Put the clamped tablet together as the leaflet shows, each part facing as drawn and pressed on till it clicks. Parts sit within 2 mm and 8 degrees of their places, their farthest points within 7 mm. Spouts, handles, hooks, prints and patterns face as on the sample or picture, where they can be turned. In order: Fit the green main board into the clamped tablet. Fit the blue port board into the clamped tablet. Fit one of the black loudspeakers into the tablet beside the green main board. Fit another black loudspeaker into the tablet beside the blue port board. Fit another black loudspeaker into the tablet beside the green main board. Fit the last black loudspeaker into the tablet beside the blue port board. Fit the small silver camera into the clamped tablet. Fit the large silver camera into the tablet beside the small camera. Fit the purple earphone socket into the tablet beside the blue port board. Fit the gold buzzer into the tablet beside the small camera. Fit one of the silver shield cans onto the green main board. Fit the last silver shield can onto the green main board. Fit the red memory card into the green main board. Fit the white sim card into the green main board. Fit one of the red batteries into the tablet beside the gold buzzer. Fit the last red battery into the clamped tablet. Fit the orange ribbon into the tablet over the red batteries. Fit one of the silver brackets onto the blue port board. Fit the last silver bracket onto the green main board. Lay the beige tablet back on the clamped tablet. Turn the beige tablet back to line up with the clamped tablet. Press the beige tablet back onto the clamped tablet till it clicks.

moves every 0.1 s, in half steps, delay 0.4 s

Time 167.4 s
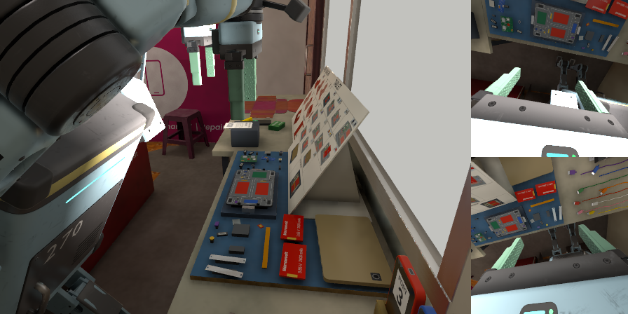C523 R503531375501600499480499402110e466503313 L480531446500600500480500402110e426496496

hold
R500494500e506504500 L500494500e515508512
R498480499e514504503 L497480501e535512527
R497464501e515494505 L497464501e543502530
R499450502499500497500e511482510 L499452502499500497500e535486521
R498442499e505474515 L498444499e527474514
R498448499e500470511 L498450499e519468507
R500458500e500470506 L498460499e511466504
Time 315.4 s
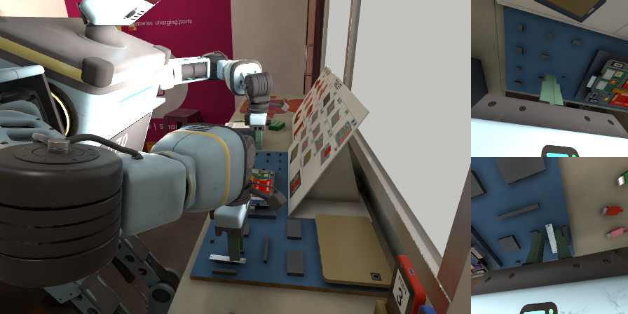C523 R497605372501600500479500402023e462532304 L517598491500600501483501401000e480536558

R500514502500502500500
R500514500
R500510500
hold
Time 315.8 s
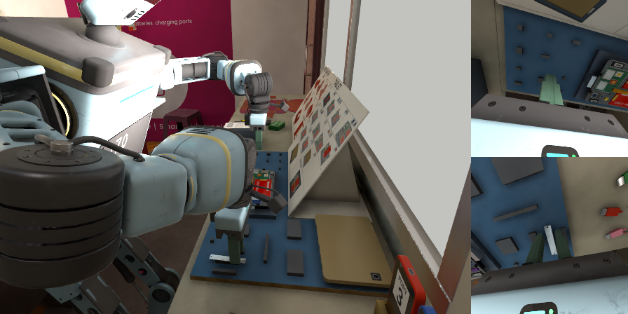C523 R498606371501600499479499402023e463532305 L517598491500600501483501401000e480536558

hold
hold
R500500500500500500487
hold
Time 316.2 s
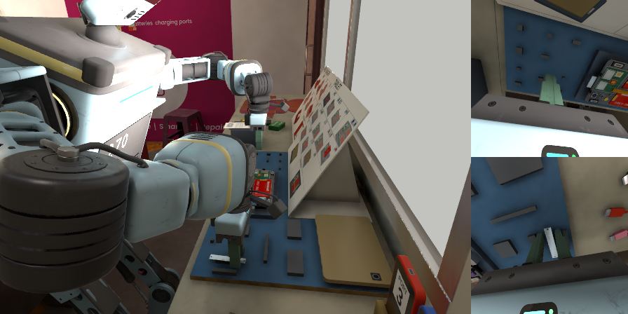C523 R497609372500600499479499402023e463533305 L517598491500600501483501401000e480536558

hold
hold
R500496500
R500492500500500500497
R503482506
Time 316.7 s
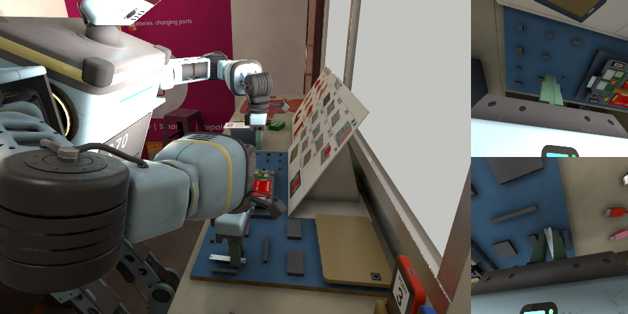C523 R497609372500600499479499402013e463533305 L517598491500600501483501401000e480536558

R506472519
R513466548500498500500
R523466581
R531470604500498500500e571484582
R532478612500498500500e572486597
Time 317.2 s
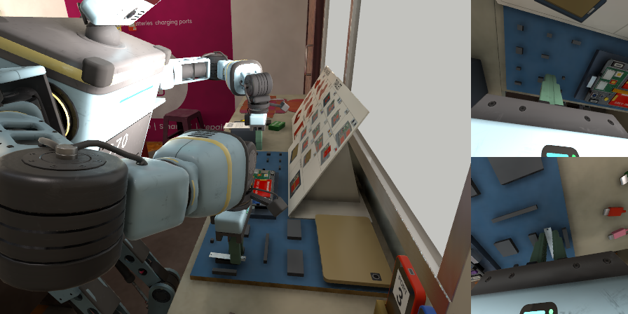C523 R498606372500600499479499402013e463533305 L517598491500600501483501401000e480536558

R532484614500498500500
R532488614
R531490616502496498500
R532496614
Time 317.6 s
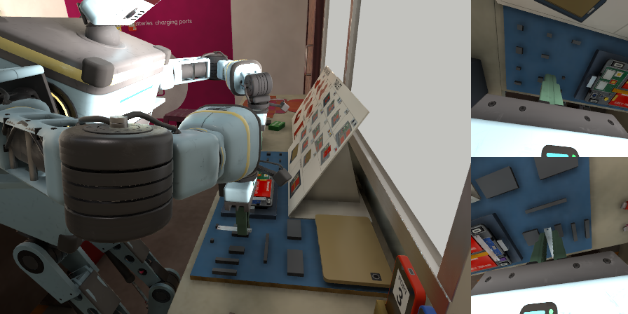C523 R502599388500600499480499402013e474529317 L517598491500600501483501401000e480536558

R532500614500498500500
R534502614500498500500
R532506610e512506612
R527512598502496498500
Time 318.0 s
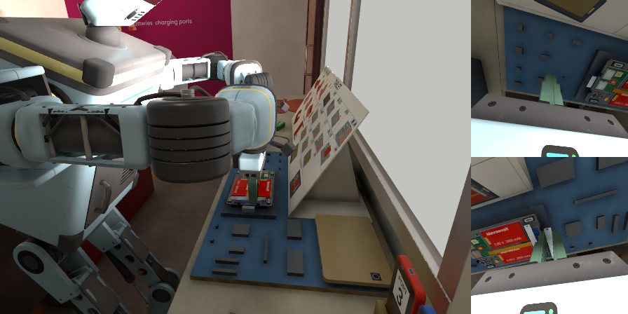C523 R509596413500600499482499402013e487529340 L517598491500600501483501401000e480536558

R522516575
R515520546
R508516519
R504508504
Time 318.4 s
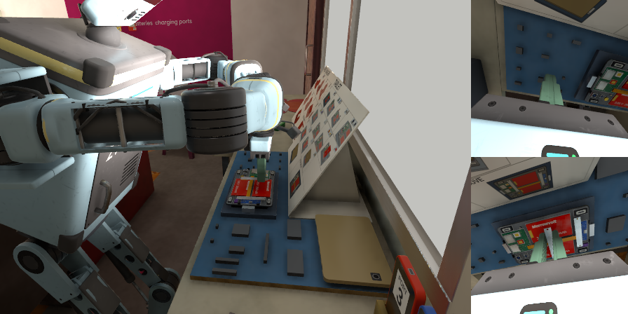C523 R516597438500600499483499401013e492531365 L517598491500600501483501401000e480536558

hold
hold
hold
R500506500
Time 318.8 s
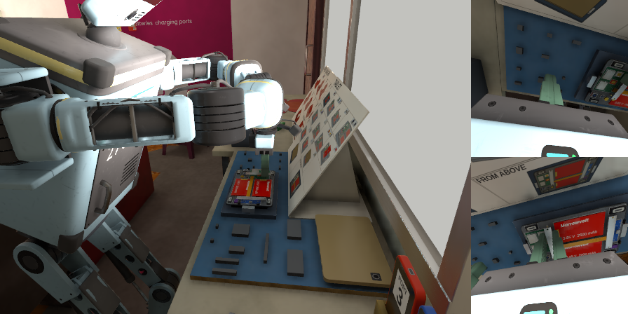C523 R519600450500600500484500401013e491534378 L517598491500600501483501401000e480536558

R500512500
R500510500
R500504500498500500504
hold
hold
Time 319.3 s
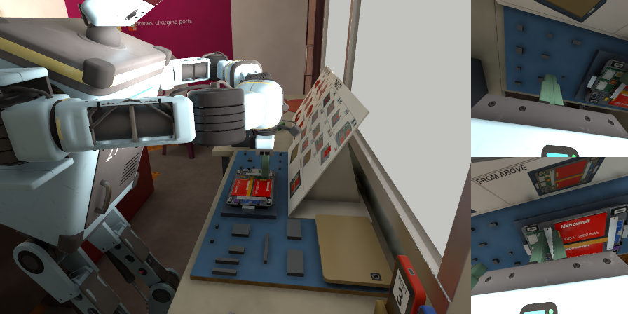C523 R519601450501600500484500401013e491535378 L517598491500600501483501401000e480536558

hold
hold
R500494500
R498490500
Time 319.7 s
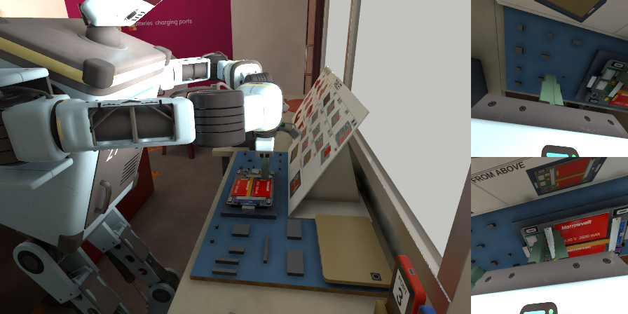C523 R519602450501600499484499401017e491535378 L517598491500600501483501401000e480536558

R488492503
R477498504
R484500502
hold
R500500500
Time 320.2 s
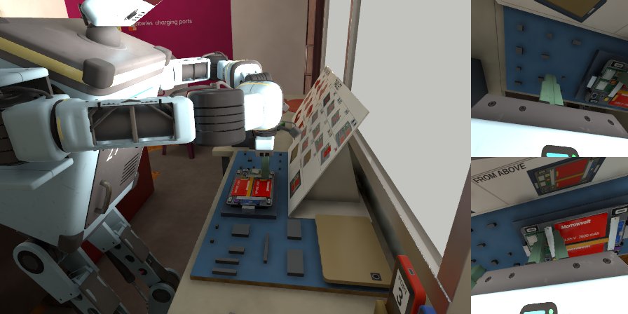C523 R519601450501600499484499401017e491535378 L517598491500600501483501401000e480536558

R500500500500498500483
hold
hold
hold
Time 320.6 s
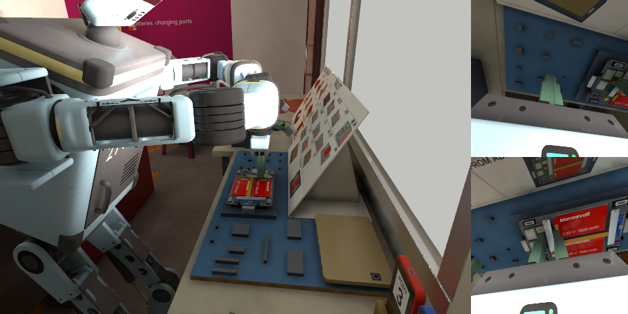C523 R516601450501600499484499401017e491534378 L517598491500600501483501401000e480536558

hold
R500508500
R500518500
R500522500
R498528500
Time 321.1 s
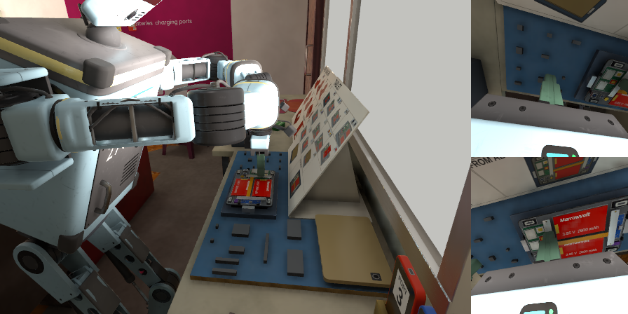C523 R516601450501600499485499401000e491534378 L517598491500600501483501401000e480536558

R498530500
hold
hold
hold
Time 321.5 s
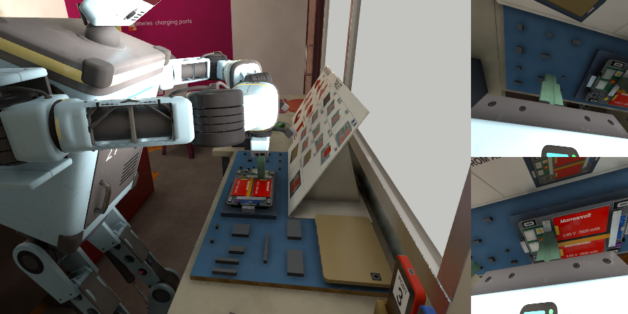C523 R516602450501600500485500401000e491535378 L517598491500600501483501401000e480536558

R498508500
R498488498 L502498498
R498478486502500498500 L502492486498500498500
R498472466505500494540 L498488466499500494500
R498478423505500491500 L496488429499500488500
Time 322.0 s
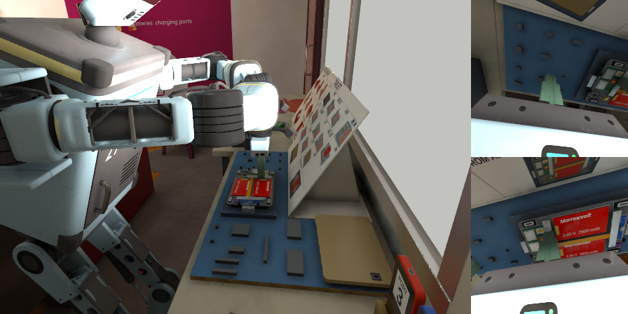C523 R516602450501600500485500401000e491535378 L517598491500600501483501401000e480536558

R498482389506500487500 L497490397498500486500
R500486373508498485500 L499494381498500486500e571498425
R500490371508498487500 L499496381498500484500e570498411
R500496373506498487500 L501498383498500484500e565502407
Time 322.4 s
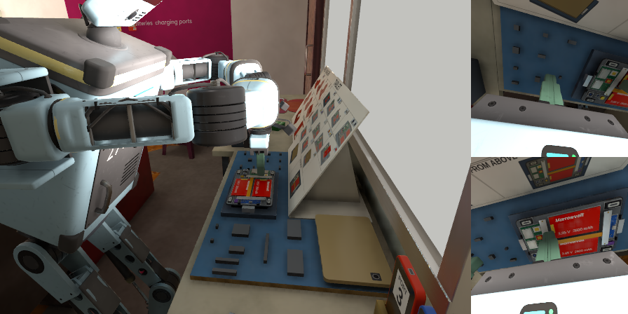C523 R515598447503600501485501401006e492533372 L517597487502600500483501401000e482536556

R502500373506498487500 L503502384496500483500e560506398
R508500374508498487500 L505502384496500483500
R510502372508498485500e422502385 L507502384496500483500
R514504373508498485500 L513502385496500483500
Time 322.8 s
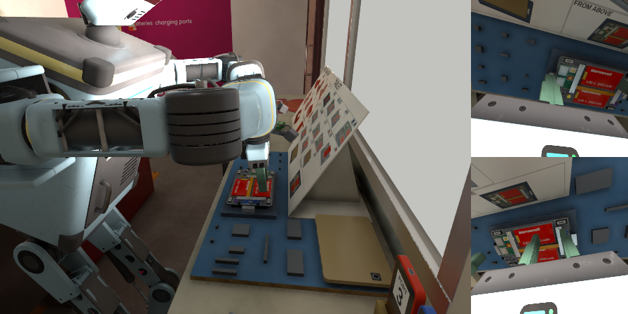C523 R515595421514599506487508401040e488528343 L517595463514599499483501401000e496536540

R520508375508500487500 L515506385498500486500
R528514378506500487500 L521510386499500488500
R541514382506498487500 L529510388499500492500
R562518396505498489500e455512469 L538512394
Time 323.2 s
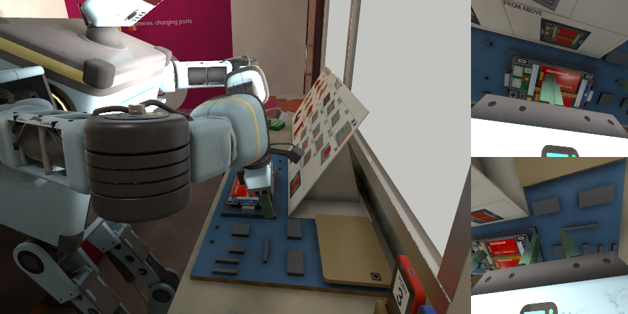C523 R517595393524596512490515402040e473528316 L518595438526596497483501401000e508537517

R580522414503500492500e489508493 L548514397
R583520445 L566518409498502500500
R574518472 L581520426
R554512488 L584520451
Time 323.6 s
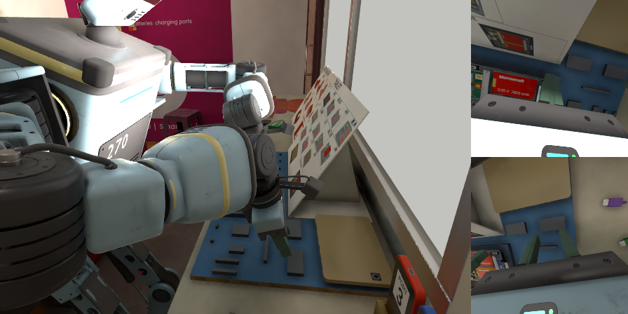C523 R523597366534592517493521403040e455532299 L522597413535594496484502401000e511539492

R533504496 L582516473
R514502500 L570512488
L555508496
R500500500 L538506500
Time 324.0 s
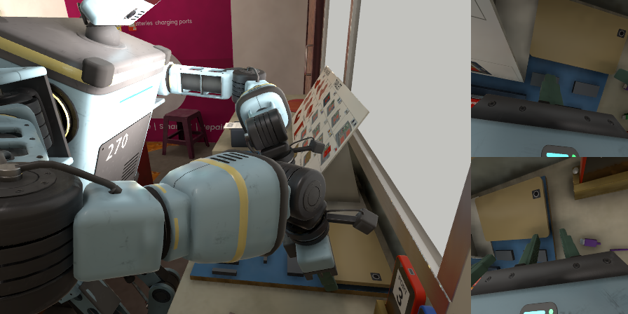C523 R540602353537591519494523403040e457534300 L536600392535594496483502401000e508541471

L524504503
L512502501
hold
hold
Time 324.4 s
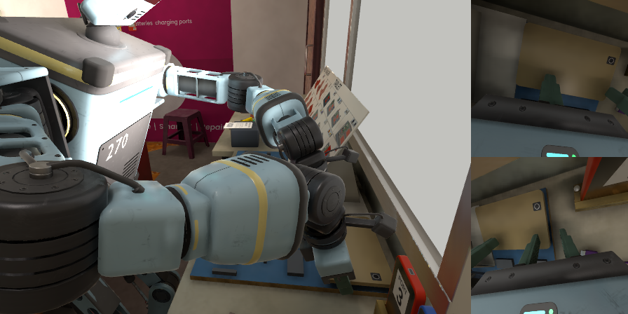C523 R544602352537591519494523403040e459535302 L550603388535594495483501401000e506543463

R506500499 L500506500
R512500497 L500510500
L500512500
R504500500 L500510500
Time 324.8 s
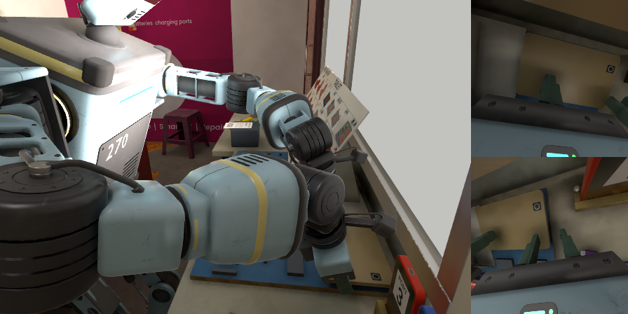C523 R544602352537591519494522403040e459535302 L553603388535593495483501401000e505543462

L500506498
L499506494498500500500
L498506486494500501500
L496506477492500503500
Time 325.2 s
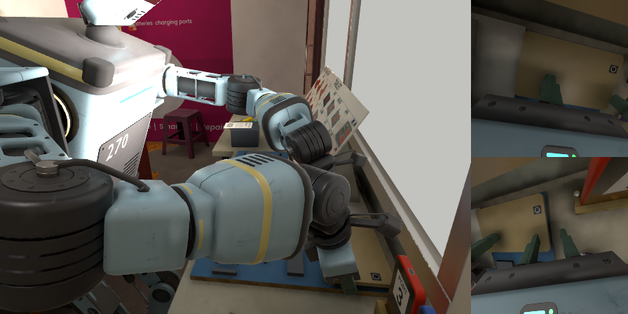C523 R546602352537591519494522403040e460535303 L553605388535593495483501401000e505544462

L495506473492500503500
L495506473492500501500
L494506479494500501500
L496506485496500502500
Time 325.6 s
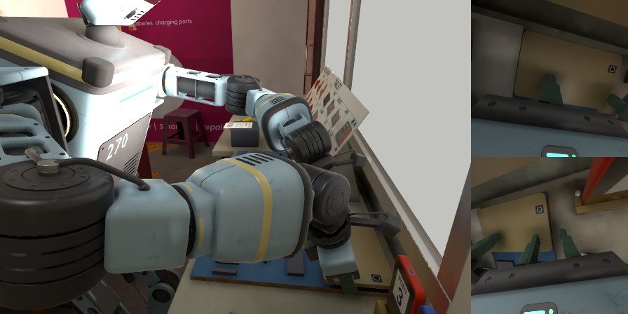C523 R546602352537591519494522403040e461535303 L553605386535593493483499401000e505544461

L497504492
L498502496
L498494496
L498488498498500502540
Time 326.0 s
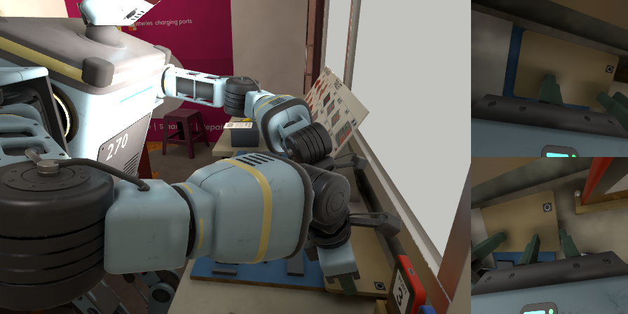C523 R546602352537591519494522403040e461535303 L553605382535593489483494402000e504545459

L500488500500500502540
L500494502502500504540
L496498502503502510540
L494500503504502517540
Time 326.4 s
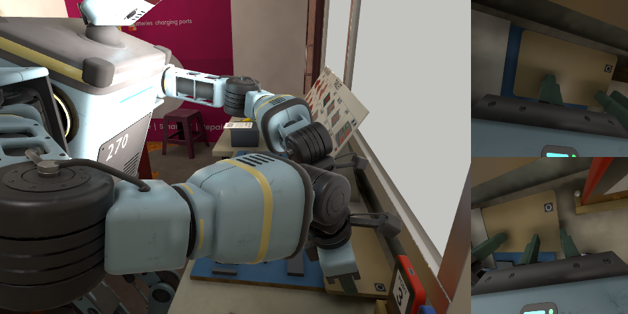C523 R546602352537591519494522403040e461535303 L552604381534593488483493402000e504545459

L494500503504502519540
L494498501504502517540
L496498502505502513535
L498498502503502508500
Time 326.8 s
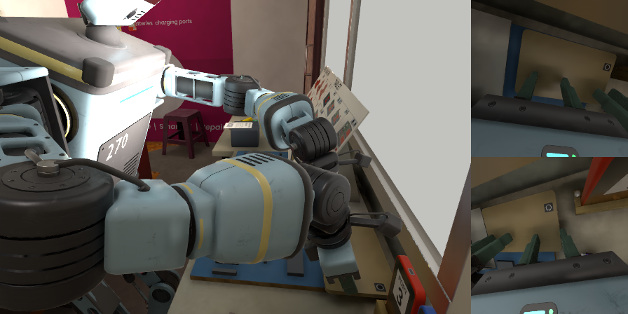C523 R546602352537591519494522403040e460535303 L552603382529595489483494402054e503544458

hold
L500500500
hold
hold
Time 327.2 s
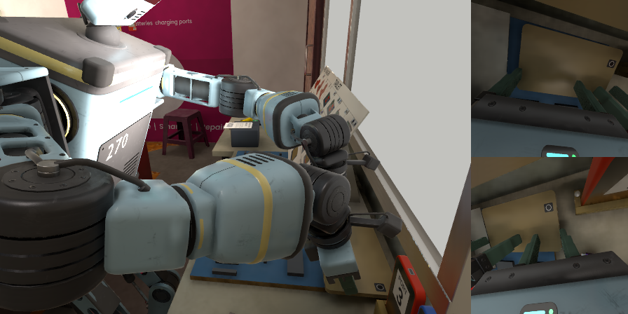C523 R546602352537591519494522403040e461535303 L551603382518598492482495402110e501543453

R500504500 L503504508
R500506500 L504506515
R500510500 L503510512
R500510498 L501512506
R500514498 L500514502
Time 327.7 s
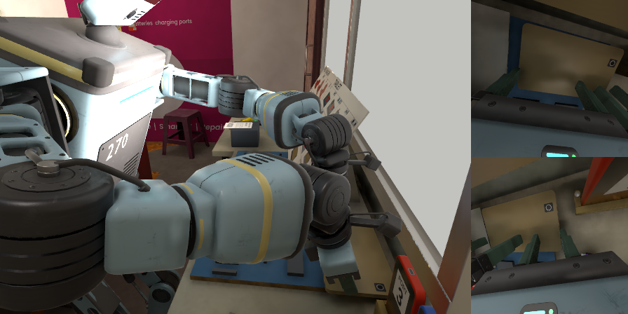C523 R546602352537591519494522403040e461535303 L550603382517598492482495402110e500543452

R500514500 L500512498
R501508506 L499508494
R503500510 L497500492
R501488508 L499490494
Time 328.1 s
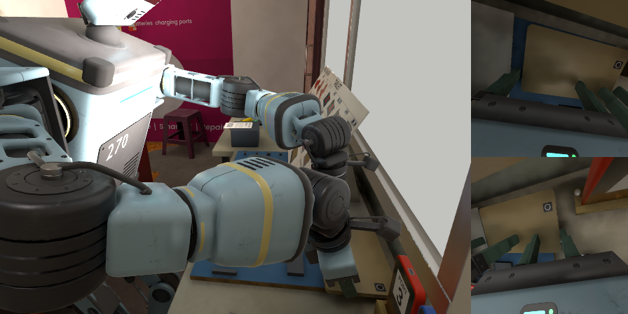C523 R546604352537591519494522403040e461536303 L551605385517598492482495402110e502544455

R501480506502498500500 L498480496
R501484506
R499494506 L496494496
hold
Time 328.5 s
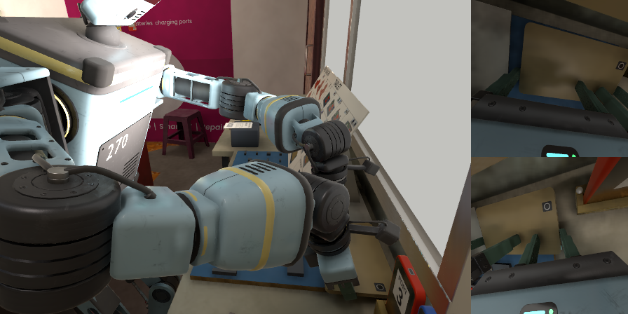C523 R546606353537591518493522403040e461537304 L551606384517598493482496402110e501545453

hold
R494492499 L491494487
R485486492 L482486482
R463478490 L460480479498500500500
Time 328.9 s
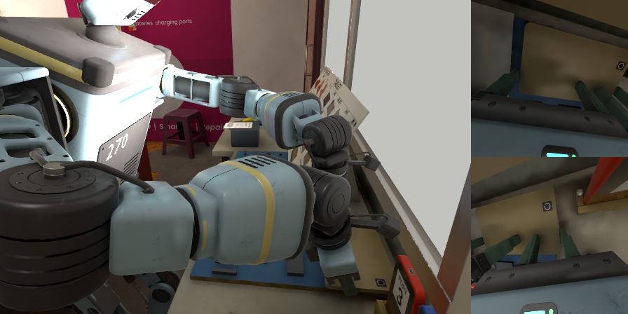C523 R546603353537591519494522403040e461536303 L551604384517598493482496402110e501544453

R443476492502496498500e453482467 L436476481498498500500
R430476500502490498500 L415476490498490500500
R424480512502482500500 L403480501498484500500
R429484522502476500500 L402486513500480500500
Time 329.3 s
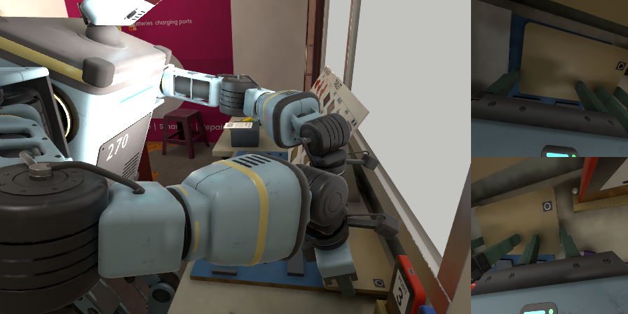C523 R545602351537591519494522403040e459535302 L550602383517598493482496402110e501543453

R436488531502474500500 L407488522500476502500
R443490540502472500500 L412492528498474502500e511510531
R450492549502470500500 L418494535498474502500
R458494556502468500500 L425494540498472502500
